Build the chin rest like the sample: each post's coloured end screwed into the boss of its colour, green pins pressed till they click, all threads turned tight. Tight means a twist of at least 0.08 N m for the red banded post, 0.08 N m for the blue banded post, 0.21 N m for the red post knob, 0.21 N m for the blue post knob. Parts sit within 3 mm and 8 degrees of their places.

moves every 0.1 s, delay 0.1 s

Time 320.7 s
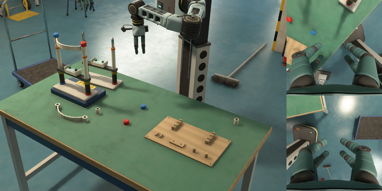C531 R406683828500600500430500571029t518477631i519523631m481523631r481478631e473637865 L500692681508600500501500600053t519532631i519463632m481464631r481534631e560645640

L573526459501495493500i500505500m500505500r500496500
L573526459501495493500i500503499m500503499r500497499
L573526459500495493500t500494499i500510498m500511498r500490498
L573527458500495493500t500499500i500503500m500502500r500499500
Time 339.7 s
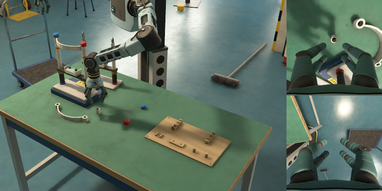C531 R338683813500600500430500572029t518477631i519523631m481523631r481478631e405637849 L440742636501600501404501471038t519527631i519473631m481474631r481527631e508652623

hold
hold
hold
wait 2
L501510499t500498500i500503500m500504500r500497500
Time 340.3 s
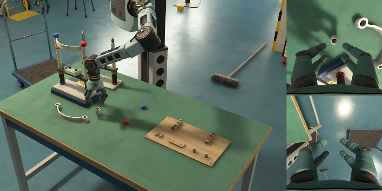C531 R339683813500600500430500572029t518477631i519523631m481523631r481478631e405637849 L440744637500600500404500471038t519527631i519473631m481474631r481527631e507653624

L502520499499500500500t500492498i500513497m500514496r500487497
L502527499t500497500i500505499m500505499r500496499e488507501
L502527499t500491498i500514496m500514496r500486496
L501519499t500501501i500496501m500495501r500504501
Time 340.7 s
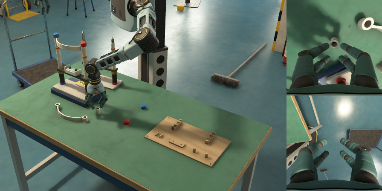C531 R339683813500600500430500572029t518477631i519523631m481523631r481478631e405637849 L441750636500600500404500471026t519522630i519480630m481482629r481520630e505655624

Li500495502m500494502r500505502
Lt500504501i500492502
Li500496501
hold
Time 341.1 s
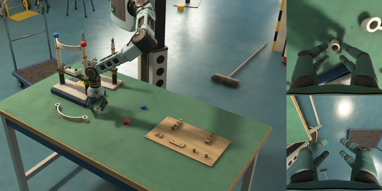C531 R339683813500600500430500572029t518477631i519523631m481523631r481478631e405637849 L440754636500600500404500471030t519523631i519477631m481478631r481522631e503656624

Lm500499500
hold
hold
L500499501
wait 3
L501500500
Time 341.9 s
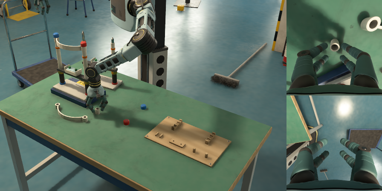C531 R339683813500600500430500572029t518477631i519523631m481523631r481478631e405637849 L440754636500600499404500471031t519524631i519477631m481477631r481523631e503656624

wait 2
L501501500t500489500i500511500m500511500r500489500
L500501499t500494499i500509498m500510498r500490498
Lt500497500i500503500m500504500r500496500
Lt500499500i500501500m500503500r500497500
L501500500t500489496i500516494m500515494r500485494
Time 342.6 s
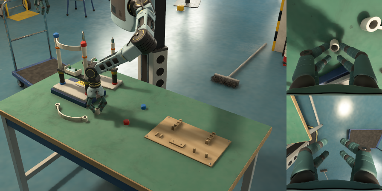C531 R339683813500600500430500572029t518477631i519523631m481523631r481478631e405637849 L440754636500600499404500471020t519518631i519482631m481484630r481516631e502656624

Lt500480491i500530485m500528485r500471485
Lt500476488i500536478m500532479r500468479
L501497500t500478489i500534479m500523484r500477484
L502484500i500534480m500522486r500478485
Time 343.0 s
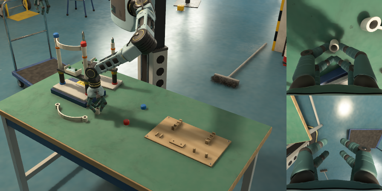C531 R339683813500600500430500572029t518477631i519523631m481523631r481478631e405637849 L440754636500600499404500471015t519515630i519484630m481495627r481505627e502656624

L503467502500498500500t500479490i500533481r500478486
L505446506500496501500r500479486
L509431509500493500500m500521487
L512421512501490500500t500480491r500479487
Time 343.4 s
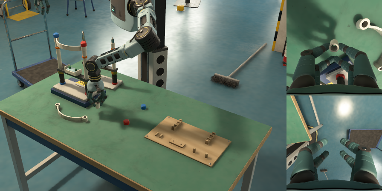C531 R338683813500600500430500572029t518477631i519523631m481523631r481478631e405637849 L441743637499600499405499469015t519515629i519484630m481495627r481505627e506653624

L513416514501489500500
L514415515501489499500
L514415516501489499500
L514415516501488499500
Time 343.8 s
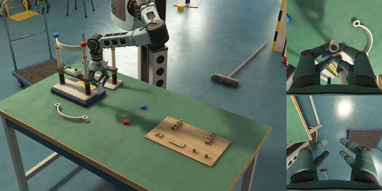C531 R339683813500600500430500572029t518477631i519523631m481523631r481478631e405637849 L445716641499600500410499457015t519515630i519484630m481495627r481505627e517645624

L513415518500488499500
L510416524500487499500
L505420532501487499500i500532482m500520488r500480487
L495431545501486499500e465481493
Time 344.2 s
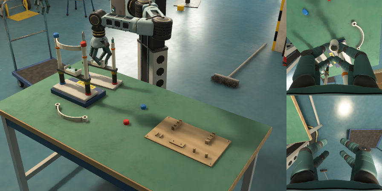C531 R339683813500600500430500572029t518477631i519523631m481523631r481478631e405637849 L448688648499600499416498445015t519515629i519484630m481495627r481505627e522640625

L485443557501485499500e446476492
L476460568501486499500e429472496
L469475574501486499500
L464488578501487499500
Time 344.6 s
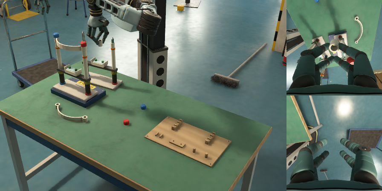C531 R339682812500600500430500572029t518477631i519523631m481523631r481478631e405637849 L443670666499600499426499432015t519515629i519484630m481495627r481505627e507634623

L462495579501488500500
L461498580501488500500
L461499580502488501500
L461500580502488501500
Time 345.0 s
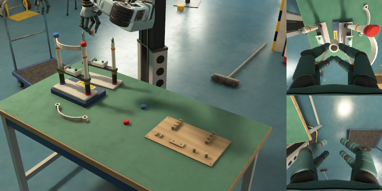C531 R338683813500600500430500572029t518477631i519523631m481523631r481478631e405637849 L430668691500600499436499423015t519515629i519484630m481495627r481505627e478626629

L462500580502488501500
L463500578501488501500
L465503573501489501500
L473511557501492502500
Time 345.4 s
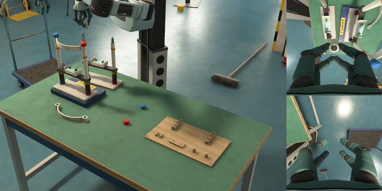C531 R338683813500600500430500572029t518477631i519523631m481523631r481478631e405637849 L418668717501600499447500415015t519515629i519484630m481495627r481505627e455621647

L482519538501494502500
L492517519
L497511508
hold
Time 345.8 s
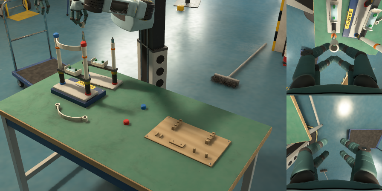C531 R338683813500600500430500572029t518477631i519523631m481523631r481478631e405637849 L411673729500600499453499412015t519515629i519484630m481495627r481505627e445621660

L501501501
hold
hold
L502501500
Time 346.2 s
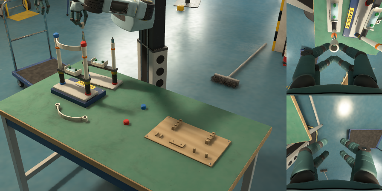C531 R338683813500600500430500572029t518477631i519523631m481523631r481478631e405637849 L411674730499600500453499412015t519515629i519484630m481495627r481505627e445622661

L501503499501500499500
L501505499t500481492i500532481
L500506500501500499500
L500507500501500499500
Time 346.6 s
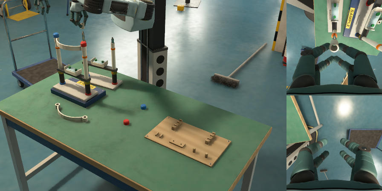C531 R338683813500600500430500572029t518477631i519523631m481523631r481478631e405637849 L411675730500600500453501412015t519515630i519484630m481495627r481505627e445622661

L501507500
L501507500
L501507500
L501507500
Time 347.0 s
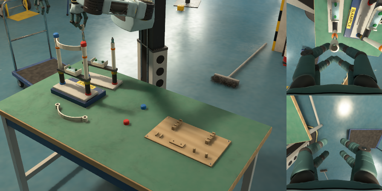C531 R338683813500600500430500572029t518477631i519523631m481523631r481478631e405637849 L411677730501600501453502412015t519515630i519485630m481495627r481505627e444624661

L502507500
L502507500
L502507499
L502507499
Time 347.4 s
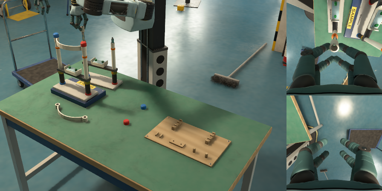C531 R338683813500600500430500572029t518477631i519523631m481523631r481478631e405637849 L411680730501600501453502412015t519515630i519485630m481495627r481505627e444625661

L502507499
hold
L501503500
hold
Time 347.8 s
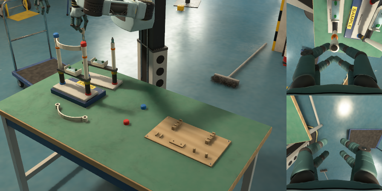C531 R338683813500600500430500572029t518477631i519523631m481523631r481478631e405637849 L411682730501600501453502412015t519515630i519485630m481495627r481505627e444626660

hold
hold
L502514500
L502527500
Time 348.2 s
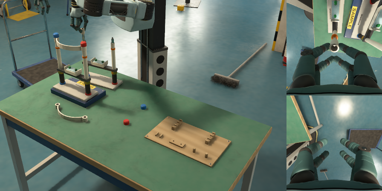C531 R338683813500600500430500572029t518477631i519523631m481523631r481478631e405637849 L411682730501600501453502412015t519515630i519485630m481495627r481505627e444626661

L502534500
L501530500
L501519500
L501509500500500500500
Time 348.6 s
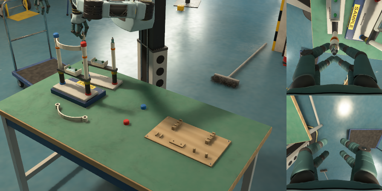C531 R338683813500600500430500572029t518477631i519523631m481523631r481478631e405637849 L411692730501600501453502412015t519516630i519485630m481495627r481505627e443630661

hold
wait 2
L501500500t500490497i500517493m500510495r500490495
L501501500t500501500i500501500m500499500r500499500
Lt500502500i500498500m500498500r500502500
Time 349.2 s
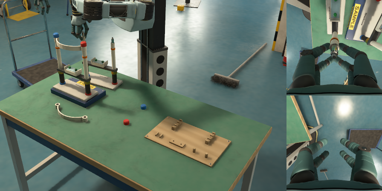C531 R338683813500600500430500572029t518477631i519523631m481523631r481478631e405637849 L411694730502600501453502412016t519516630i519484630m481494627r481505627e443631661

Lt500504500i500496500m500496500r500504500
Lt500508500i500491500m500488501r500513501
L502498499t500509500i500490500m500486502r500515502
L502485499t500505501i500494501m500487503r500514503
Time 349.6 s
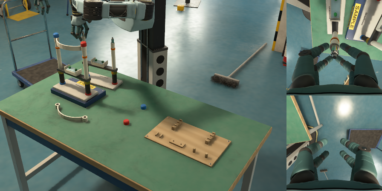C531 R338683813500600500430500572029t518477631i519523631m481523631r481478631e405637849 L411694730502600501453502412028t519523630i519478630m481486628r481513628e443631661

L502469498m500491502r500509502
L501454493r500506501
L500446484m500497501r500503501
L499446466500501500500m500498501
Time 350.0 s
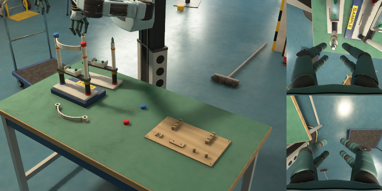C531 R338683813500600500430500572029t518477631i519523631m481523631r481478631e405637849 L411684729501600501453502412036t519526631i519474631m481476630r481524630e444627660

L497450447500502500500
L496460430r500501500
L495470421500502500500
L495480417500502500500
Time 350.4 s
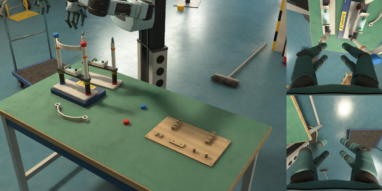C531 R338683813500600500430500572029t518477631i519523631m481523631r481478631e405637849 L409668712501600502452502412036t519526631i519474631m481474631r481526631e451622651

L495487415499503500500
L495493414
L495497413499502500500
L495502413499502500500
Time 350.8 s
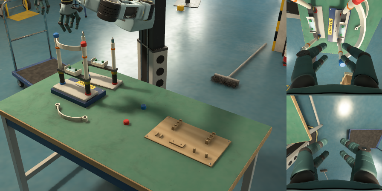C531 R338683813500600500430500572029t518477631i519523631m481523631r481478631e405637849 L406664685501600502449502414036t519526631i519474631m481474631r481526631e463623638

L495507413499502500500e528508482
L495516415498503500500
L495526419
L496542427498503500500
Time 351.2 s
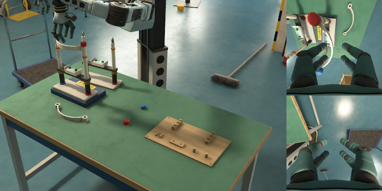C531 R338683813500600500430500572029t518477631i519523631m481523631r481478631e405637849 L403667657501600502447502415036t519526631i519474631m481474631r481526631e473627631

L497555436
L498567448499502501500
L499575458499502501500
L499580466499503501500
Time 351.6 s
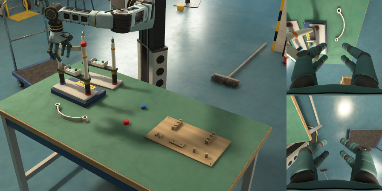C531 R338683813500600500430500572029t518477631i519523631m481523631r481478631e406637849 L401684637501600502445502417036t519526631i519474631m481474631r481526631e477634628

L500583471
L500584473498502501500
L500583474498502501500
L500582476499502501500
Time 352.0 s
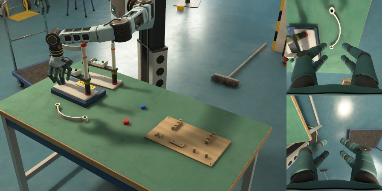C531 R338683813500600500430500572029t518477631i519523631m481523631r481478631e406637849 L400711628501600501443502418036t519526631i519474631m481474631r481526631e477644628

L501578478499502501500
L502567484499502501500
L502553491
L502533496
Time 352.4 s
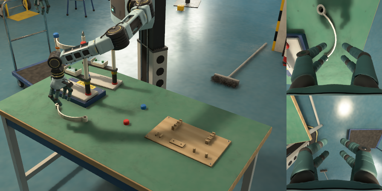C531 R338683813500600500430500572029t518477631i519523631m481523631r481478631e406637849 L400735621501600502441502419036t519526631i519474631m481474631r481526631e472654631

L502517499
hold
hold
hold
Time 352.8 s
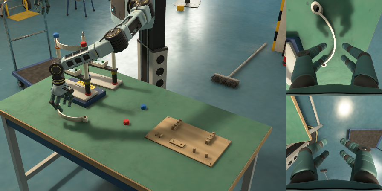C531 R339683813500600500430500572029t518477631i519523631m481523631r481478631e406637849 L400741620500600501441501419036t519526631i519474631m481474631r481526631e471658633

hold
L501515499t500488500i500511500m500511500r500488500
L501530499499500500500t500493498i500510497m500510497r500490498
L501540499t500496500i500504500m500504500r500497500
L502539500t500496500i500505500m500505500r500496500
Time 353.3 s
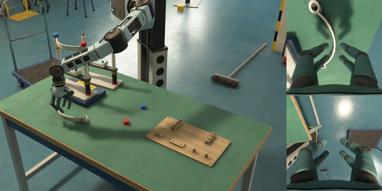C531 R339683813500600500430500572029t518477631i519523631m481523631r481478631e406637849 L400745620500600501441500419022t519519631i519481631m481481631r481519631e470660635

L502528500i500503501m500503501
hold
Lt500492497i500511496m500511496r500489496
Lt500485494i500522490m500522490r500478491
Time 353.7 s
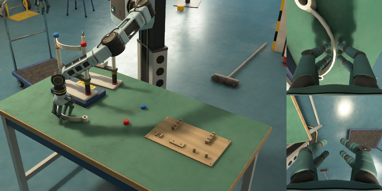C531 R338683813500600500430500572029t518477631i519523631m481523631r481478631e406637849 L400755620500600500441500419014t519515631i519485631m481485631r481516631e466666639

Lt500501501i500499501m500499501r500501501
Li500493503m500493503
Lt500507502i500492503m500492503r500507503
Lt500493497i500511496m500511496r500489496
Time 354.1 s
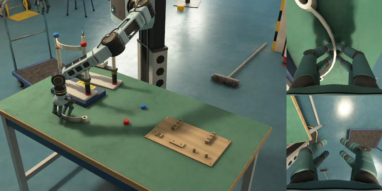C531 R338683813500600500430500572029t518477631i519523631m481523631r481478631e406637849 L400755620500600500441500419007t519512631i519489630m481489630r481512630e466666639

Lt500481491i500527486m500527486r500473486
L502500499t500496500i500504500m500504500r500496500
Lt500499500i500504499m500505499r500495499
Lt500490495i500518490m500519490r500481490
